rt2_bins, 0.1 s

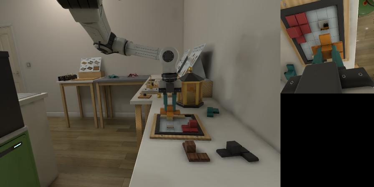R 555 270 81, 0 0 -100, -100 -2 0, 26. Base. Camera 544 -391 296, -18 96 -22, 98 17 -5

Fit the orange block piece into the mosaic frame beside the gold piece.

0 128 128 121 128 128 128 255 128 128 128
